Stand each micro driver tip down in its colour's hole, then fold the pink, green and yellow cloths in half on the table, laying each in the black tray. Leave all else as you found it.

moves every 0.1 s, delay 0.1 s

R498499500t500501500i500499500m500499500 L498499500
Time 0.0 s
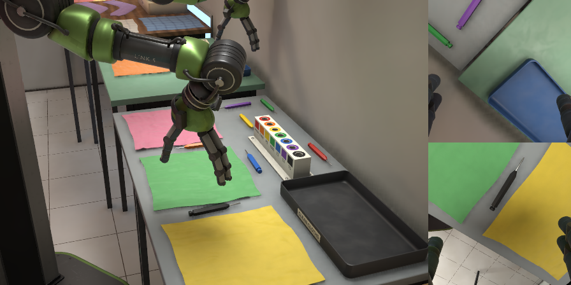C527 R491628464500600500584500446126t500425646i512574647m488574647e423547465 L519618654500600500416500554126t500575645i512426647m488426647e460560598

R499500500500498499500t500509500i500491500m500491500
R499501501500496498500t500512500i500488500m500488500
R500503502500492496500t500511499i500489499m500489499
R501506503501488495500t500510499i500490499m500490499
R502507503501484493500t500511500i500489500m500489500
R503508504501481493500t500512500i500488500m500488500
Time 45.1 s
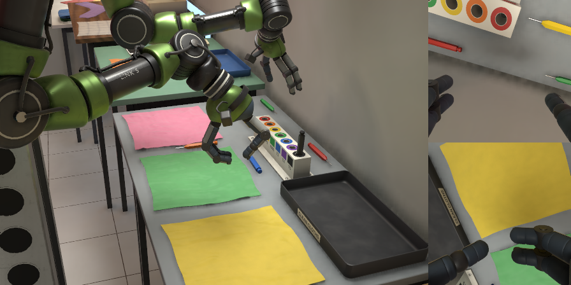C527 R512623458513599490401513506021t500480629i512519630m488519630e424569406 L551623566532594508456508589105t500562646i512440647m488440647e456574542

R496501465505521505500 L534513454501511505500
R496501465505521504500 L532517455501510508500
R496501466505521504500 L530520457501509510500
R496502466504521503500 L526523461501507511500
R496502467504521503500 L521525466501505510500
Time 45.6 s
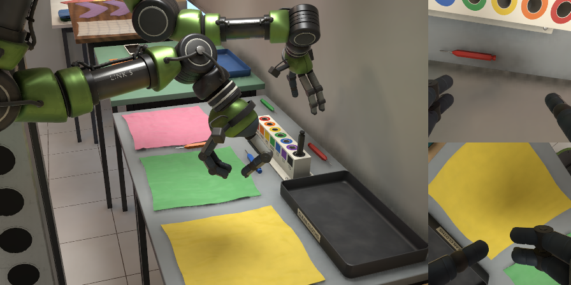C527 R511624444504600495406505534021t500480629i512519630m488519630e414567415 L564629548524597506468502595105t500562646i512440647m488440647e473566536

R496502468503520502500 L516528473
R496501471503519502500 L511529479
R497501476502515501500 L506527487499501501500
R497501482502512501500 L502521493
R498500489501507500500 L500513497
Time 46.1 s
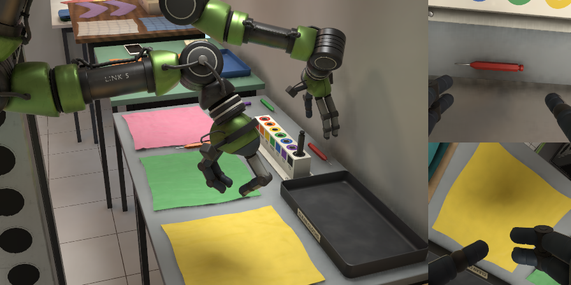C527 R510625432500600499418501557021t500480629i512519630m488519630e411567426 L570641539516598506472499596105t500562646i512440647m488440647e486556531

hold
L499502500
hold
hold
hold
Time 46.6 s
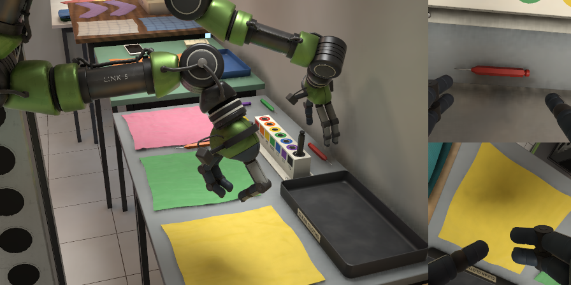C527 R510625430500600500421500561021t500480629i512519630m488519630e410567427 L570643538517598505472500596105t500562646i512440647m488440647e487555531

hold
hold
R499500502 L497498501
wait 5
R499502501
R499505501e501507499 Le498508500
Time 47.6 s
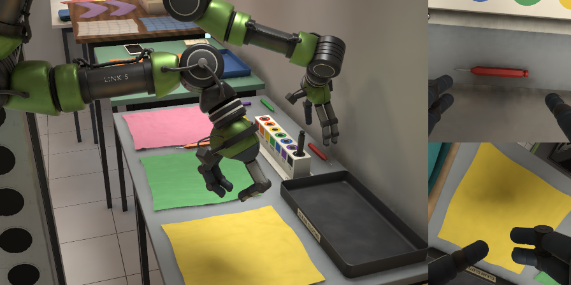C527 R510625431500600500421500561021t500480629i512519630m488519630e410567427 L570643538516599505472500596105t500562646i512440647m488440647e486556531

R499510500e501512499 L499498500e495516501
R499515500e501518500 Le492524501
R499519500e501521500 Le491528501
R499522500e501524500 Le492531501
R499524500e501526500 Le493532501
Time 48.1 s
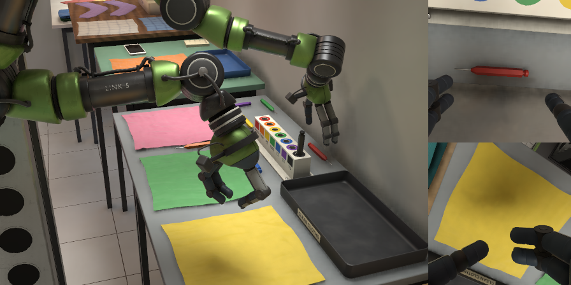C527 R510630431500600500421500561021t500480629i512519630m488519630e410573427 L570643538517598505472500596105t500562646i512440647m488440647e483565531

R499525500e501527500 Le494531501
R499524500e501526499 Le495530501
R499523501e501524499 L499500501e496526501
R499519501e501521499 Le498522500
R499515500e501516500 Le499517500
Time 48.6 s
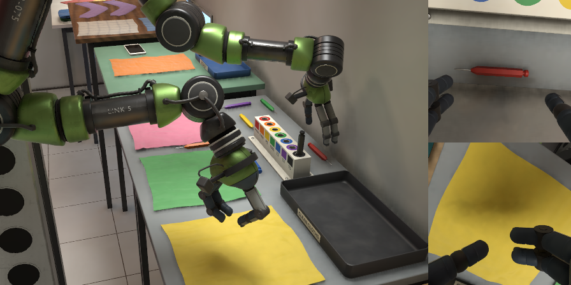C527 R510640431500600500421500561021t500480629i512519630m488519630e411583426 L570643538517598505472500596105t500562646i512440647m488440647e481576532

R499510500e501511500
hold
hold
hold
L499502500
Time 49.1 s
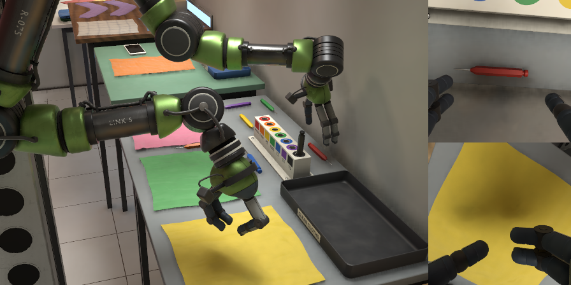C527 R510643431500600500421500561021t500480629i512519630m488519630e411586427 L570643539516599505472500596105t500562646i512440647m488440647e481579532

L499505500500500501500
L499509500500499502500
L500512501499499504500
L500515501498498505500
L500517501498498506500
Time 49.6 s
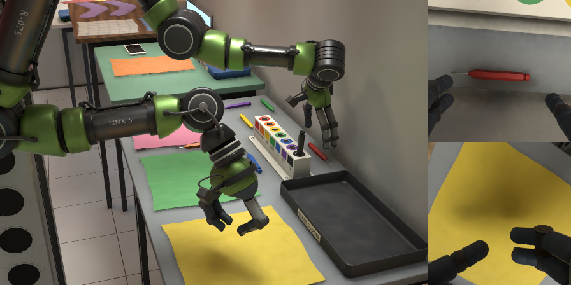C527 R510643431500600500421500561021t500480629i512519630m488519630e410586427 L570647539513599505471499596105t500562646i512440647m488440647e484577532

L499518501498498506500
L499518501498499505500
L499517502
L499516501
L499513501
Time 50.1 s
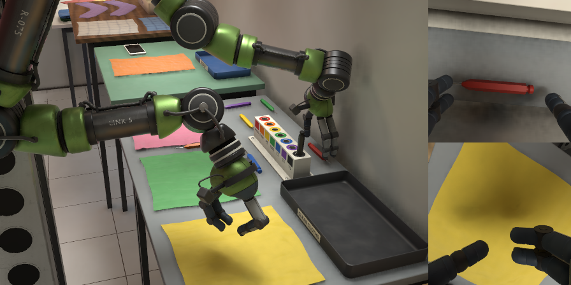C527 R510644431500600500421500561021t500480629i512519630m488519630e410586427 L570654539507600502469500595105t500562646i512440647m488440647e490571532

L499510501
hold
hold
hold
hold
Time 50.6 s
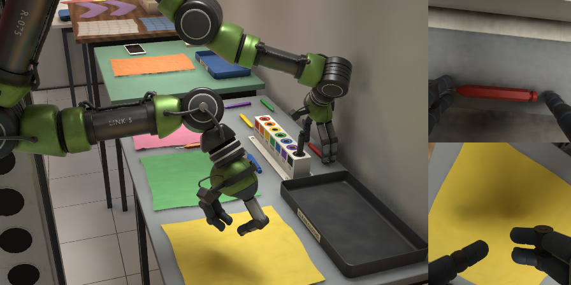C527 R510644431500600500421500561021t500480629i512519630m488519630e410586427 L570657539507600502469500595105t500562646i512440647m488440647e492569532

hold
L499500500
L499501500
L500501500
L500501500
hold
L499501500
hold
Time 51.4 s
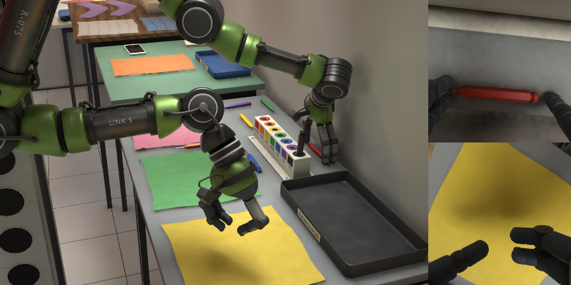C527 R510644431500600500421500561021t500480629i512519630m488519630e410586427 L570657539507600502469500595105t500562646i512440647m488440647e493568532

L499501501
hold
L499502501
L499499500i500499500
hold
hold
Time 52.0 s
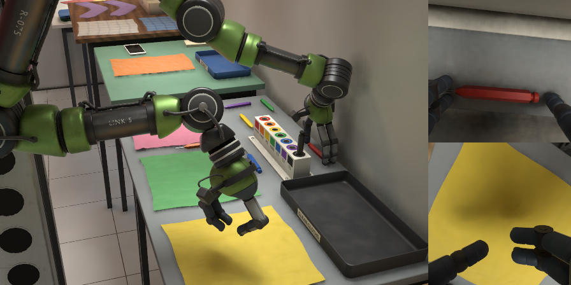C527 R510644431500600500421500561021t500480629i512519630m488519630e411586427 L570658539507600502470500595105t500562646i512439647m488440647e493568532

hold
hold
hold
L498499501
L498498501
hold
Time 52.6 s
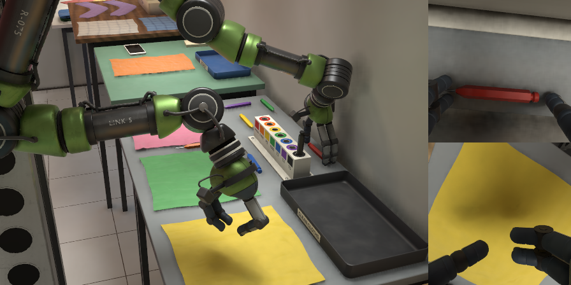C527 R510644431500600500421500561021t500480629i512519630m488519630e410586427 L570658539507600502469500595105t500562646i512439647m488440647e493568532

hold
L499499500
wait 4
Lt500497500i500504500m500503500
Lt500489500i500511500m500511500
Li500511500
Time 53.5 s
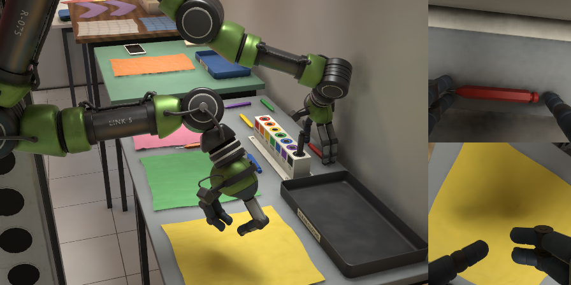C527 R510644431500600500421500561021t500480629i512519630m488519630e410586427 L570657539507600502469500595098t500558646i512443647m488443647e493568532

Lt500490500i500511500m500511500
Lt500500499i500501500m500500499
Lt500497500i500503500m500502500
Lt500497500m500502500
Lt500496500i500503500
Lt500496500i500503500m500503500
Li500504500m500503500
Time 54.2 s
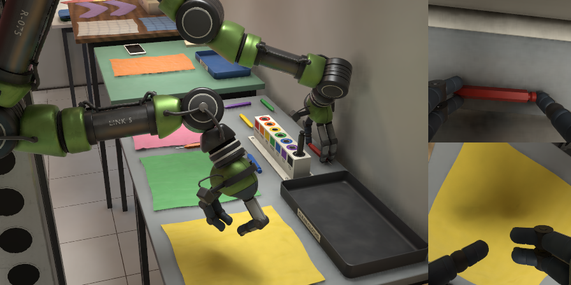C527 R510644431500600500421500561021t500480629i512519630m488519630e410586427 L570657539507600502469500595079t500549646i512452647m488453647e493568532

Lt500496500m500504500
hold
Lt500496500i500504500
L498499502
L496499506
L493499512
L490499518
L487500523
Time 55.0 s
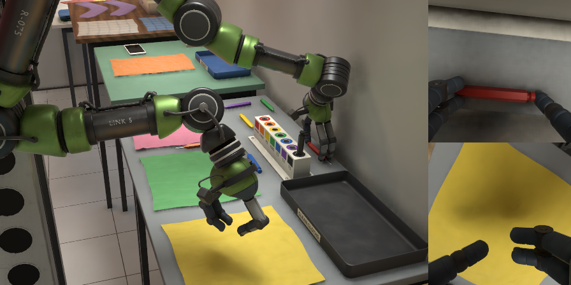C527 R510644431500600500421500561021t500480629i512519630m488519630e410586427 L569657542507600502469500595078t500548645i512453647m488453647e490571533

L485500527
L484500529
L482499530
L482499530
L481499530
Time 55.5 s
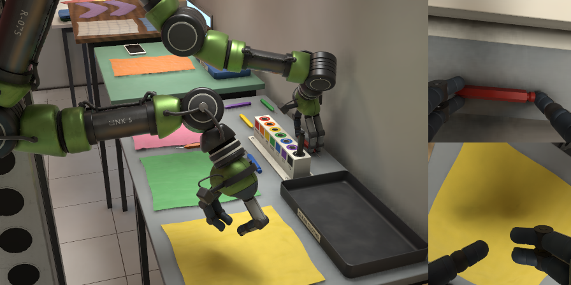C527 R510644431500600500421500561021t500480629i512519630m488519630e410586427 L563657553507600502469500595078t500548645i512453647m488453647e481579538

L481499529
L480500529
L480500529t500496500i500504500m500504500
L480500528500502500500
L480499528500504500500
